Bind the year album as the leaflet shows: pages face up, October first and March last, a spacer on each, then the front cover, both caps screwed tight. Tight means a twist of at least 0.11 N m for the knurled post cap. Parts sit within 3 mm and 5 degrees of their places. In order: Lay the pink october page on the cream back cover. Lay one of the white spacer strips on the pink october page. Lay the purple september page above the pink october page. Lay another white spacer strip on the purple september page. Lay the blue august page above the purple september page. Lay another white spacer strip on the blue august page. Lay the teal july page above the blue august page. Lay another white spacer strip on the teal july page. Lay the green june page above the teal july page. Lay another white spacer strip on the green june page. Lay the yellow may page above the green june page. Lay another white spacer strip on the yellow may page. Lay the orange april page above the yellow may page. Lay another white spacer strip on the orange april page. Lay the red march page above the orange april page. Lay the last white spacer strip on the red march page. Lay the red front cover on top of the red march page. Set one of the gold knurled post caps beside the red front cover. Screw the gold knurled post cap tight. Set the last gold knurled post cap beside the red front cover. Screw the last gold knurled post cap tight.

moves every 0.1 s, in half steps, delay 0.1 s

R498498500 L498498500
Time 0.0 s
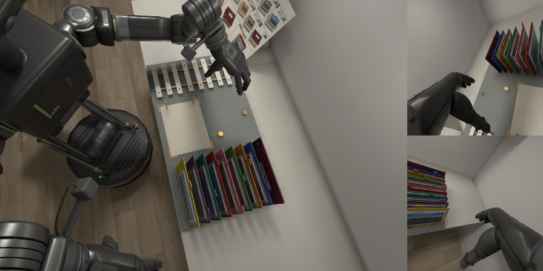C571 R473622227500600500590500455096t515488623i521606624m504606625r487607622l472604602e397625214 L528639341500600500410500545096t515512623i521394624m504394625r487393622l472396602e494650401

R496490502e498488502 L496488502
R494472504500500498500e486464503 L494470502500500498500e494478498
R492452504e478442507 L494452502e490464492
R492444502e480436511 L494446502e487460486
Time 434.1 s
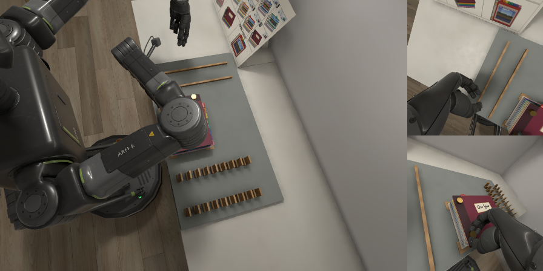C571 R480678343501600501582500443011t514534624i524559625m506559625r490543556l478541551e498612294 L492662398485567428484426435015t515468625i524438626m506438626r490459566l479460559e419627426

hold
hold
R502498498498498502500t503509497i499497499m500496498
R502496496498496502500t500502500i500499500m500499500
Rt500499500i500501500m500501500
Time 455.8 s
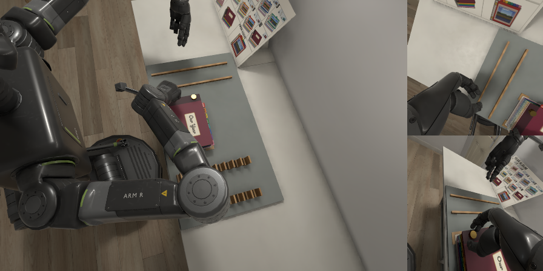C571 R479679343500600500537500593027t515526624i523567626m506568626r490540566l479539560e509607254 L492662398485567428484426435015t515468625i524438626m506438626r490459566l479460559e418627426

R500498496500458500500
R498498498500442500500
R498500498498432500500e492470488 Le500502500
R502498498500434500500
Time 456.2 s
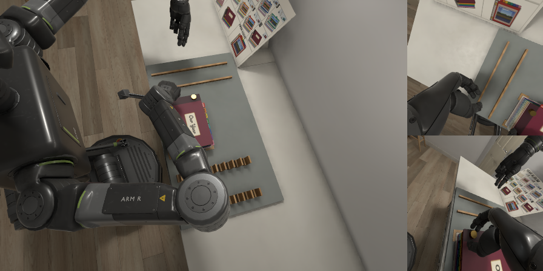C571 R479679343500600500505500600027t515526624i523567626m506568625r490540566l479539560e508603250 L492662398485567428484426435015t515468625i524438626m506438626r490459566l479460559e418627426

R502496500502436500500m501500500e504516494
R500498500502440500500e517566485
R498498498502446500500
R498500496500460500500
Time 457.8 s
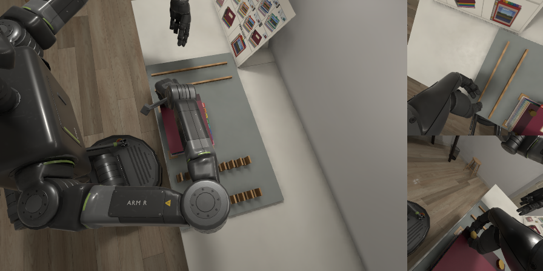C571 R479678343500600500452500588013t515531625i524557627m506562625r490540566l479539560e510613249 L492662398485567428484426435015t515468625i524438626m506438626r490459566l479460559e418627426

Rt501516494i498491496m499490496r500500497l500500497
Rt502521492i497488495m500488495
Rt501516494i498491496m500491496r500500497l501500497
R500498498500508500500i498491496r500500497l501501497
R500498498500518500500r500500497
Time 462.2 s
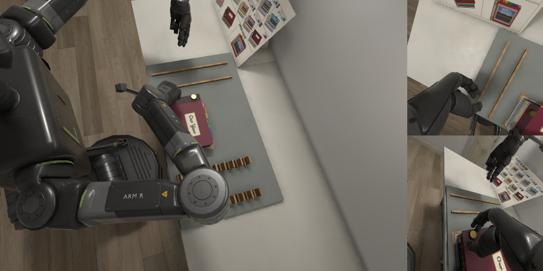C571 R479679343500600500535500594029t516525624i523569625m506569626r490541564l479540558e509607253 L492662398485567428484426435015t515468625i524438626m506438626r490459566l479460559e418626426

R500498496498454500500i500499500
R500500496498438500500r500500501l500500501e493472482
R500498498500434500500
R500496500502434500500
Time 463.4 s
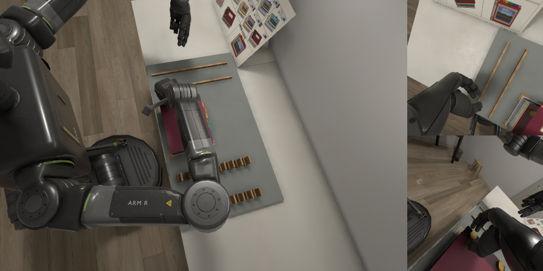C571 R479678343500600500449500586027t516525624i524568625m506568625r490540566l478539560e510614249 L492662398485567428484426435015t515468625i524438626m506438626r490459566l479460559e418626426

Rt499501500i500497500m500497500
R500498498502504500500t499503500i500495500m500495500
R502498498502508500500i500495500m500495500
Rt500503501i500495500m500495500
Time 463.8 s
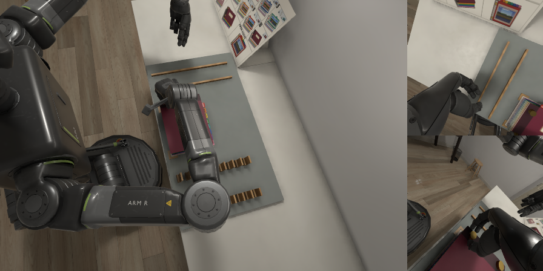C571 R480678343500600500452500587021t515528624i524563625m506563625r490540566l478539560e510614249 L492662398485567428484426435015t515468625i524438626m506438626r490459566l479460559e418626426

R500500498500504500500t500503501i500495500m500495500
Rt500504500i500495500m500497500
Rt500506500i500494500m500500499
Rt500506500i500500499
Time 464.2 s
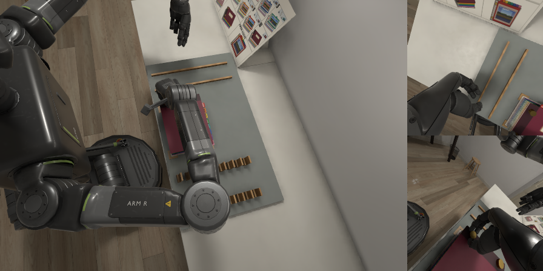C571 R480679343500600500453500588014t515531625i524559626m506561626r490540566l478539560e510614249 L492662398485567428484426435015t515468625i524438626m506438626r490459566l479460559e418626426

Rt501506498i499497498m500496498
Rt502515495i498492497m499490497r500500498l501500498
R498498498500502500500t503523491i497486496m499486495r500500497
R498498498500510500500t502524490i497486495m499487494r500500497l501500497
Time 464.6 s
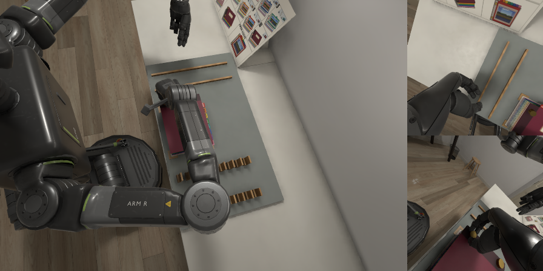C571 R480679343500600500453500589010t515533624i524558626m506559625r490540564l479539558e510614248 L492662398485567428484426435015t515468625i524438626m506438626r490459566l479460559e418626426

R498498498500522500500r500500497
R500498498500540498500m500489495r500500497l500500498
R500498498500556498500i498487495r500500497l500500498e494466498
R500498498500564500500r500500497l500501498e498492500
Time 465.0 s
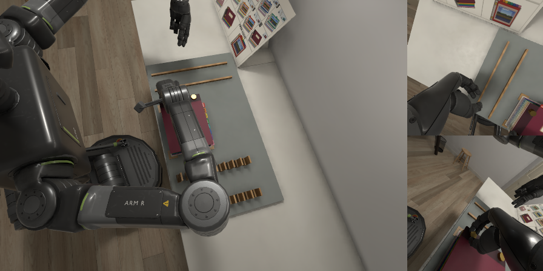C571 R479679343501600500477500597010t512534624i523557625m506559625r490540560l479539555e509608248 L492662398485567428484426435015t515468625i524438626m506438626r490459566l479460559e418626426

R502498498500570500500
R502498498500560500500t508523491i498489495m499486493r500501497l500501498
R504498498500548500500
R504498498500530500500t513523491i497491496l500501498
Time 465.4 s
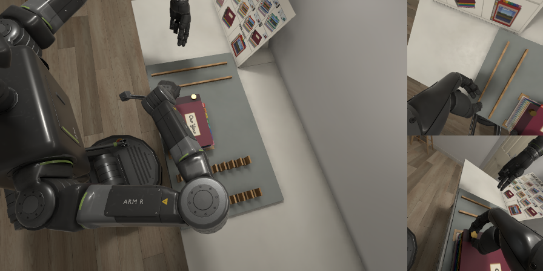C571 R479679343500600500517500599008t508535623i524554624m507561625r490541557l479541553e509610250 L492662398485567428484426435015t515468625i524438626m506438626r490459566l479460559e418626426

Rt514523491m498485493r499501499
R504498498500504498500
Rt515524491r500502499
hold
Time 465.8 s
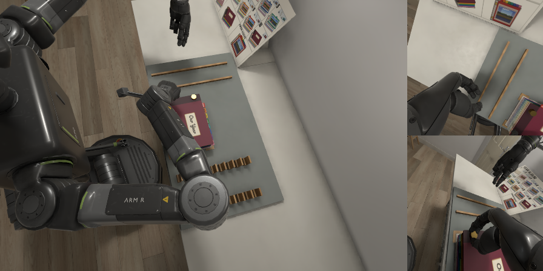C571 R479679343500600500523500597009t509534623i524555625m506560625r490542556l478541552e509610251 L492662398485567428484426435015t515468625i524438626m506438626r490459566l479460559e418626426

R500498498500500500500
Rt515524490i498490496
hold
hold
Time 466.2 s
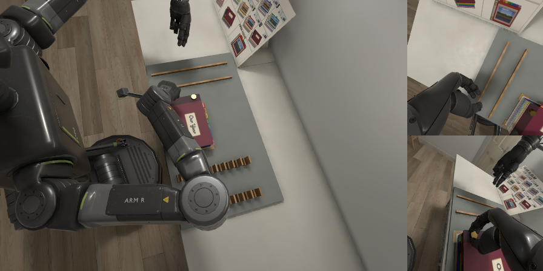C571 R479679343500600500522500598009t510534623i525555625m506560625r490543556l478541551e509610251 L492662398485567428484426435015t515468625i524438626m506438626r490459566l479460559e418626426

R502498498500498500500t511517494i498493497m499489495
R504496498t503505499i499498499m500497499
R504496498500498500500t500499500i499501500m500501500
Rt500499500i499501500m500502500
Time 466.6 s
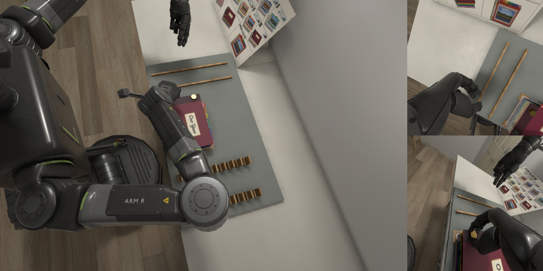C571 R479679343500600500520500598011t509533624i525557625m506561626r490543556l478541551e509610250 L492662398485567428484426435015t515468625i524438626m506438626r490459566l479460559e418626426

Rt500498500i499502500m500502500
Rt501498500m500502500
Rt502494500i500506500m500506500r500499502l500499501
Rt503495501i500509500m500505500r500498504
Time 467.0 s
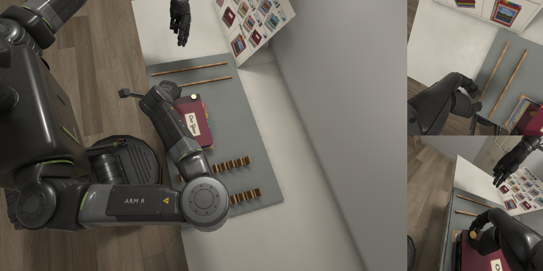C571 R480679343500600500520500598018t510529624i524561625m506565625r490543556l478541552e509610250 L492662398485567428484426435015t515468625i524438626m506438626r490459566l479460559e418626426

Rt504496501i499509500r500497505l501498505
Ri499504500r500499506l500500504
R498492498t502496500i500504500m500504500l500499503
R498480496t501496500i500504500m500505500r500501503l500500502
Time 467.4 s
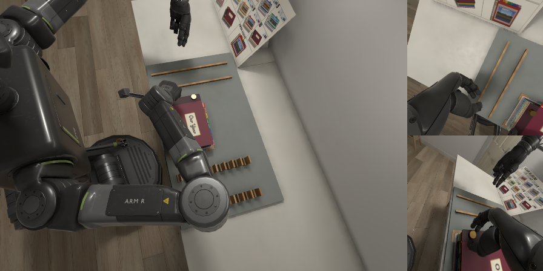C571 R480678343500600500521500598029t514525624i524569625m506569626r490541563l478540556e509610250 L492662398485567428484426435015t515468625i524438626m506438626r490459566l479460559e418626426

R506466492r500500502
R517454481l501500502
R535446467r500499501
R552446452
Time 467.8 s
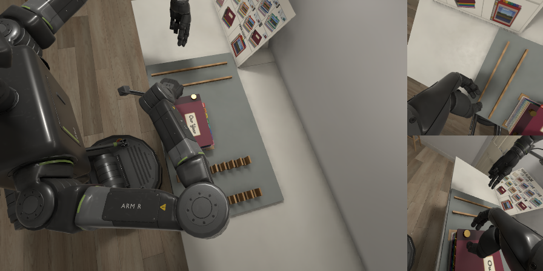C571 R483670340500600500521500598036t514522624i524573625m506573626r491540565l479539558e508605243 L492662398485567428484426435015t515468625i524438626m506438626r490459566l479460559e418626426

R566452439l500500501e481482413 Le500500500
R577460429
R583464425
R583466423
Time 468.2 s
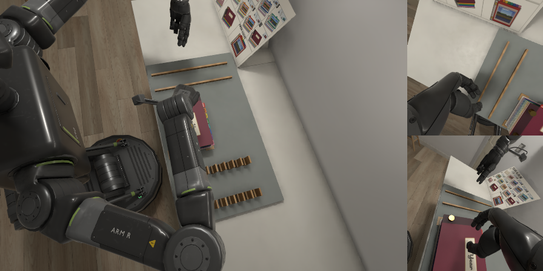C571 R499662326500600501521499598036t514522624i524573625m506573626r491540566l479539559e503604224 L492662398485567428484426435015t515468625i524438626m506438626r490459566l479460559e418626426

R583466423
R583466425e472514435
R577470431e476510453
R572470437e481510465
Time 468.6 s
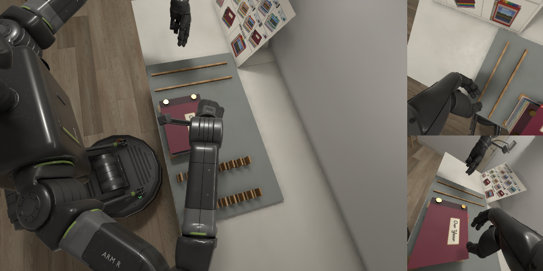C571 R516655311500600501521499598036t514522624i524573625m506573626r491540566l479539559e497607210 L492662398485567428484426435015t515468625i524438626m506438626r490459566l479460559e418626426

R554478450e487510476
R539484465
R521488479
hold
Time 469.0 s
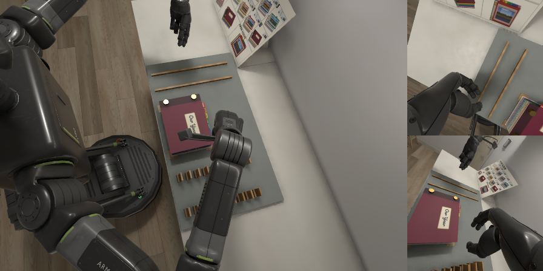C571 R525652303500600501520499598036t514522624i524573625m506573626r491540566l479539559e495609206 L492662398485567428484426434015t515468625i524438626m506438626r490459566l479460559e418626426

hold
hold
hold
hold
hold
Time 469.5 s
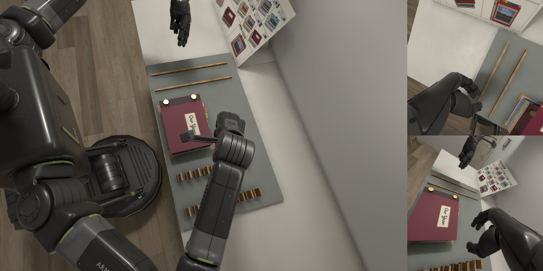C571 R525652303500600500520500598036t514522624i524573625m506573626r491540566l479539559e495609206 L492662398485567428484426434015t515468625i524438626m506438626r490459566l479460559e418626426

R498496502
hold
hold
hold
hold
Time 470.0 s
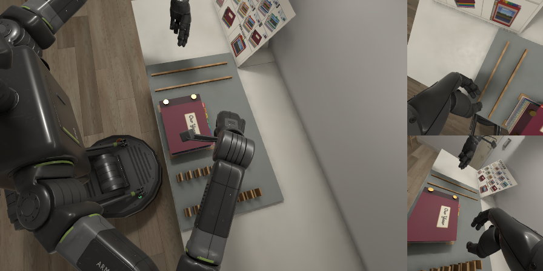C571 R525651303500600500520500598036t514522624i524573625m506573626r491540566l479539559e495609206 L492662398485567428484426434015t515468625i524438626m506438626r490459566l479460559e418626426

hold
hold
hold
hold
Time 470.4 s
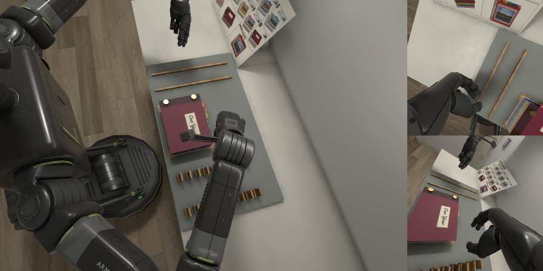C571 R525651303500600500520500598036t514522624i524573625m506573626r491540566l479539559e495609206 L492662398485567428484426434015t515468625i524438626m506438626r490459566l479460559e418626426

hold
hold
hold
hold
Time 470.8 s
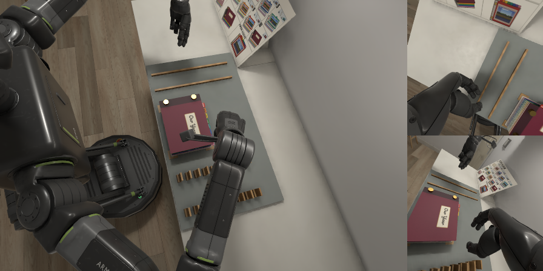C571 R525651303500600500520500598036t514522624i524573625m506573626r491540566l479539559e495609206 L492662398485567428484426434015t515468625i524438626m506438626r490459566l479460559e418626426

done
